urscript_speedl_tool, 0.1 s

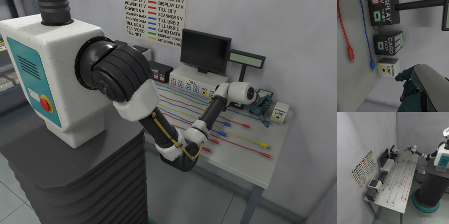R 421 563 761, 68 71 -19, 27 0 96, 72, tips 15 -12 123, 15 106 124, 6 44 74, -10 40 66, -22 39 59. Base. Camera 695, 2 59 81, 100 -3 0

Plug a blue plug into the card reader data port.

speedl(in_tool([0.007, 0.012, -0.008, 0.00, 0.00, 0.00]), a=5)
rq_move(65)
set_thumb([0.000, 0.000, 0.000])
set_index([0.000, 0.000, 0.000])
set_middle([0.000, 0.000, 0.000])
set_ring([0.000, 0.000, 0.000])
set_little([0.000, 0.000, 0.000])
set_base([0.000, 0.000, 0.00])
